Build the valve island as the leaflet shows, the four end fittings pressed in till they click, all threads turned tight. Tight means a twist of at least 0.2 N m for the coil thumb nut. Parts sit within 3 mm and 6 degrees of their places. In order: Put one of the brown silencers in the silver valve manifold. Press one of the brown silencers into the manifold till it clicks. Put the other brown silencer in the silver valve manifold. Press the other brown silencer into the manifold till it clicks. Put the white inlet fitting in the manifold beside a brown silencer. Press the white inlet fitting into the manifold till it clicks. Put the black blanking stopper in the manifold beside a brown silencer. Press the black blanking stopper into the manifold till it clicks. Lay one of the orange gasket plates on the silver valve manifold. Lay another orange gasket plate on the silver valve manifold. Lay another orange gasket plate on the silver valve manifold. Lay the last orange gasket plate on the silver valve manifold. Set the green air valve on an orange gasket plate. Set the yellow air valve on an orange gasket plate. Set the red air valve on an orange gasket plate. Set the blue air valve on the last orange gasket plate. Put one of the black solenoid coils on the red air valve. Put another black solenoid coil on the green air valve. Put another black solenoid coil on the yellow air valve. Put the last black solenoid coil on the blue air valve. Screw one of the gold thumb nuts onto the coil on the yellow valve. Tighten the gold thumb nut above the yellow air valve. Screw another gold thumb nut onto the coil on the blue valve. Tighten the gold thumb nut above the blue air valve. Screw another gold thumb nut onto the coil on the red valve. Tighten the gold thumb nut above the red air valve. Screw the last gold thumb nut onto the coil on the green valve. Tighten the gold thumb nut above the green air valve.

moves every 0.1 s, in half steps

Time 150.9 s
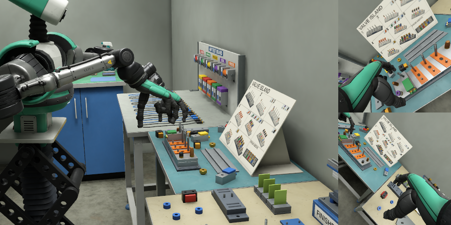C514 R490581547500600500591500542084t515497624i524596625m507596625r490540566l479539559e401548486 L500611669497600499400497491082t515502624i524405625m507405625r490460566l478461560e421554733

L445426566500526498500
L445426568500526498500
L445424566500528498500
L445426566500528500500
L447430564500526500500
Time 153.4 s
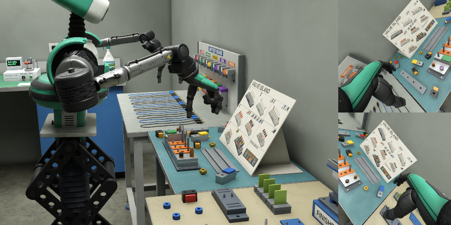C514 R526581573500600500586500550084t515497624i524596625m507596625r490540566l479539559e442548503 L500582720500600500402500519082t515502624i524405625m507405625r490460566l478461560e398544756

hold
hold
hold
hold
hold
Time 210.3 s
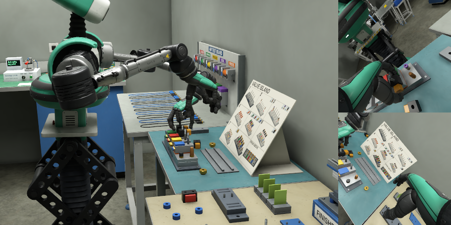C514 R525581572501600500586500551082t515498624i524595626m507595625r490540566l479539559e442547503 L511621666500600497599501516058t515490624i524417626m506417626r490459559l478459553e474558718

Lt500501500i500499500r500501505l500501504
Ll500500503
Lt500499500r500500504l500500502
Lt500499500r500500502
Lr500500502l501500501
L498486500l501500501
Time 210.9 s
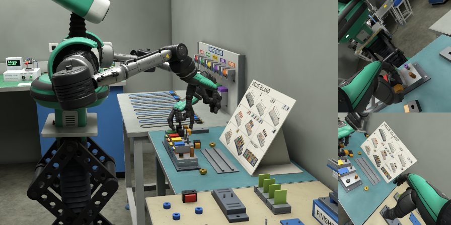C514 R525581572501600500586500551082t515498624i524595626m507595625r490540566l479539559e442547503 L511621666500600497599501516058t515489624i524417626m506417626r490460565l478461558e474558718

L498464500r500500501
L506450499500484500500r500500501
L516452499502456500500l500500501
L527466500502430500500e486486528
L531482498502416500500e480492535
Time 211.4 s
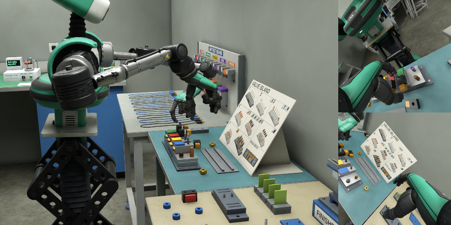C514 R525581572501600500586500551082t515498624i524595626m507595625r490540566l479539559e442547503 L513612665500600498594500534058t515489624i524417626m506417626r490460566l479461559e472555722

L533496499500410500500e473498541
L533504497500408500500
L533510497500408500500
L533522497500408500500
L531538498500414500500e468512534
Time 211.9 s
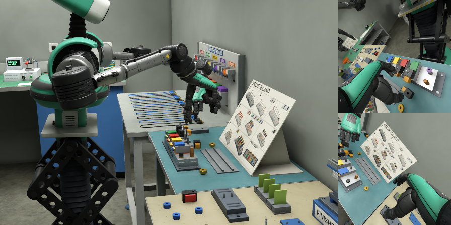C514 R525581572501600500586500551082t515498624i524595626m507595625r490540566l479539559e442547503 L522612664500600500543500590058t515489624i524417626m506417626r490460566l478461560e465556731

L525558497500428500500e474514525
L517568497500450500500e485520511
L509564498500474500500e494524501
L504544501e496516499
L500520500
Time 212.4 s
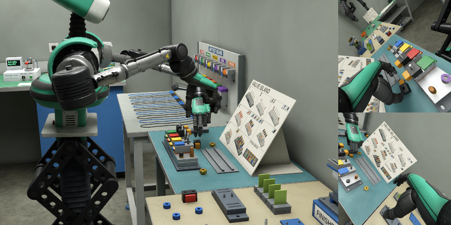C514 R525581572501600500586500551082t515498624i524595626m507595625r490540566l479539559e442547503 L527626664499600500498500600058t515489624i524417626m506417626r490460566l478461560e462560734

hold
hold
hold
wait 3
L498518500
L498534502
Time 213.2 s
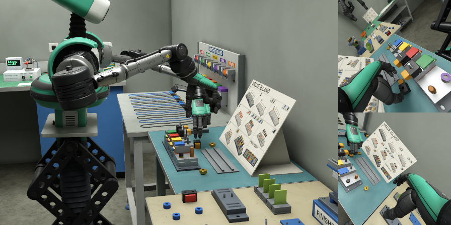C514 R525581572501600500586500551082t515498624i524595626m507595625r490540566l479539559e442547503 L526628664500600500498500600058t515489624i524417626m506417626r490460566l478461560e462561734

L498546502
L502544500
L500538500
L500526500
L500512500
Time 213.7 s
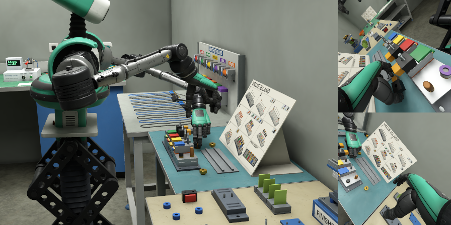C514 R525581572501600500586500551082t515498624i524595626m507595625r490540566l479539559e442547503 L526638664499600500498500600058t515489624i524417626m506417626r490460566l478461560e462566732

hold
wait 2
Lt500495500i500504500m500505500
hold
Li500504500m500506500
Lt500496500i500505500m500506500
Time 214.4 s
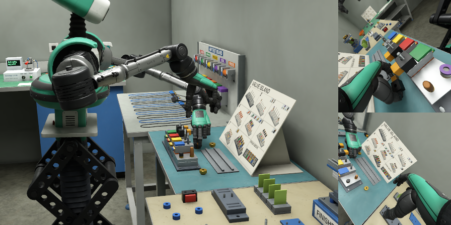C514 R525581572501600500586500551082t515498624i524595626m507595625r490540566l479539559e442547503 L526638664500600500498500600049t515485624i524421626m506422626r490460566l478461560e462566732

Lt500496500i500505500m500506500
Lt500501500i500506500m500501500
Lt500500499i500501500m500502500
Lt501488498i499505499m500506498r500500499l500500499
Lt502476496i499510498m500512497r500500497l500500497
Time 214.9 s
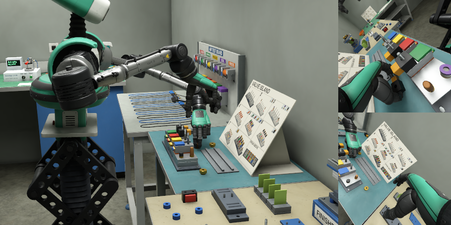C514 R525581572501600500586500551082t515498624i524595626m507595625r490540566l479539559e442547503 L526638664500600500498500600045t515485624i524425626m506425626r490460566l478461559e462566732

Lt502469493i499514497m500515495l501500497
L498488500t502471493r500500497
L498468500t501470493i498514497m499517495r500500497l501499498e498480508
L500446500500498500500l501499498e499468512
L500432498500496500500t502470492r500500497l500500498
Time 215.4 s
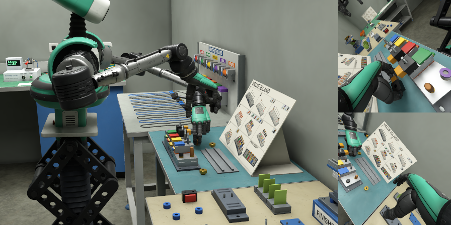C514 R525581572501600500586500551082t515498624i524595626m507595625r490540566l479539559e442546503 L526633664500600500498500600042t515483625i524426625m506426626r490460561l479460555e462563733

L497428493500488500500m500516495r500500497l500500498
L495422485500472500500
L490426478500454500500r500499497l500499498
L486436470500440500500
L483452466500432500500e483448521
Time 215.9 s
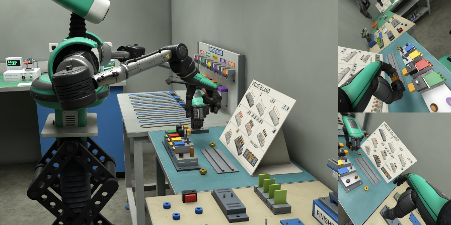C514 R525581572501600500586500551082t515498624i524595626m507595625r490540566l479539559e442547503 L525615660500600501469499595042t515483624i523426626m506426626r490459557l478459552e458553739

L484464462498428500500t502470492r500499499l500499498
L484472462498428500500
L484478462498426500500
L486480462500426500500r499499499
L486480462500426500500
